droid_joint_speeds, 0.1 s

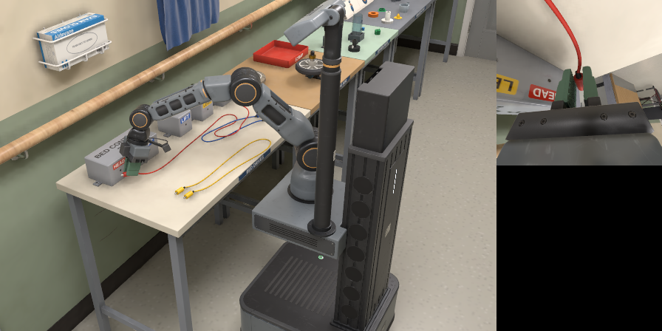R joints -33 36 76 13 51 -37, 544 348 62, 15 31 -94, -89 45 0, 14. Torso joints 298. Base. Camera -597 1437 1052, 45 -71 -54, -85 -52 -2

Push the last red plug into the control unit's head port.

[-0.17, -0.33, 0.46, -0.47, -0.60, 1.40, 1.00, 0.000, 0.000, 0.000, 0.00]
